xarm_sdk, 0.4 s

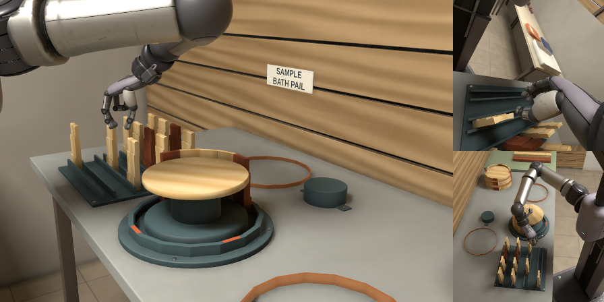R 352 -106 143, -2 6 -100, -25 97 7, 20, tips 12 23 104, 20 55 105, 5 55 106, -8 34 55. Base. Camera -395 -772 380, 84 46 -29, 48 -88 0
arm.set_servo_cartesian([351.6, -106.4, 143.3, 176.1, -0.3, -165.5])
arm.set_gripper_position(208)
arm.move_thumb(12.3, 23.1, 104.4)
arm.move_index(19.8, 55.5, 105.4)
arm.move_middle(4.8, 55.4, 105.5)
arm.move_ring(-8.1, 33.8, 55.0)
base.move(0.0, 0.0, 0.0)

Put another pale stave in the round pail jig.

arm.set_servo_cartesian([369.9, -27.8, 142.8, 175.9, -0.3, -146.2])
arm.set_gripper_position(209)
arm.move_thumb(12.2, 23.2, 104.4)
arm.move_index(19.7, 54.8, 105.4)
arm.move_middle(4.7, 55.4, 105.5)
base.move(-0.2, -0.1, 0.0)
